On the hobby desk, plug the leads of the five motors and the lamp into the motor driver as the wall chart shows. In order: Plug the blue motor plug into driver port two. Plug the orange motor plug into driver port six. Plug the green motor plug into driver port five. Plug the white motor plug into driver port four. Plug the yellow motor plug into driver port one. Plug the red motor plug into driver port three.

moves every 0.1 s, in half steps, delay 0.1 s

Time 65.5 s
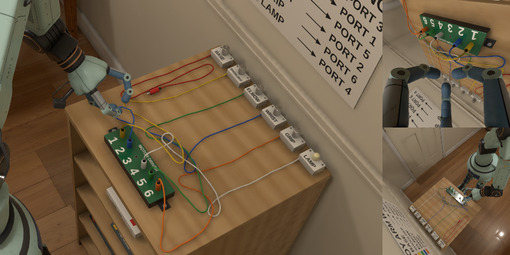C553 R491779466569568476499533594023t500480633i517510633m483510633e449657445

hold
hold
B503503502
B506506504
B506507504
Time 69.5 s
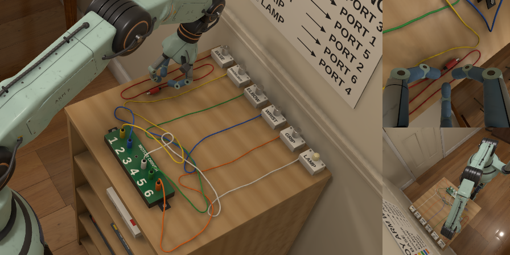C553 R515805512467592478414480546024t500480633i517510633m483510633e488709464

R495516497492500510500
R490532492485500521500
R490534492487500522500
R493526494493500515500
R497518495
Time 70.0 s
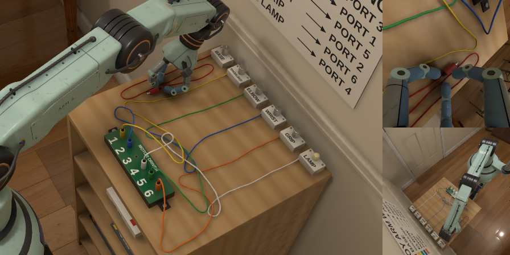C553 R513810510455584470417473548024t500480633i517510633m483510633e490727466

R498512498498500502500
R498510498
hold
Rt500506500i496498500m503497501
hold
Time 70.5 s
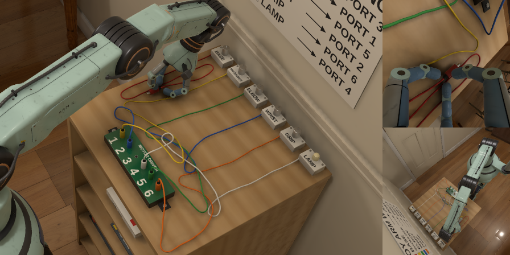C553 R513811510455584470417473549021t500482632i516509633m484510632e490728466

Ri496498500m503497500
Rt500504501m503497501
Rt500504501i499500500m503497501
Rt500504500m504497500
Rt500505499m504497500
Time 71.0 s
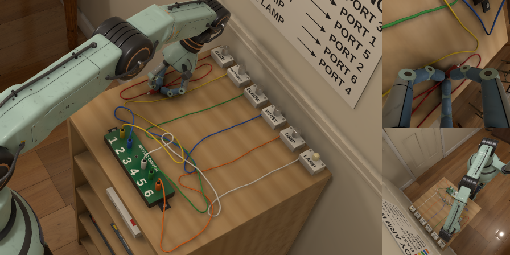C553 R513812510455584470417473549009t500490633i514508632m490506632e490729466

Rt500503500i500500501m504497500
Rt500501499i499500500m501499499
Rt500503498i496498498m503497497
Rt500504497i494497497m505496496
R498504500
R498500500
